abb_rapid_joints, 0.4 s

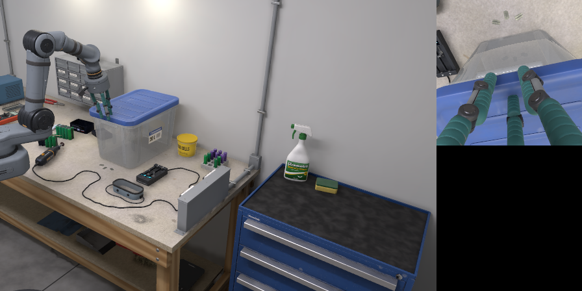R joints 7 -20 3 115 -18 57 -48, 551 45 208, 23 2 -97, -71 69 -16, 34. Torso joints 871. Base. Camera -302 -1561 956, 63 64 -44, 73 -67 8
MoveAbsJ [7.4,-20.1,3.0,114.8,-17.6,56.9,-47.7], vmax, fine, tool0;
g_MoveTo 34.4;
Set_torso [871.1];
Set_base [0.0,0.0,0.0];

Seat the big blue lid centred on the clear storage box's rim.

MoveAbsJ [9.0,-20.1,5.2,113.7,-14.9,56.4,-50.2], vmax, fine, tool0;
g_MoveTo 25.7;
Set_base [0.1,-0.2,0.0];
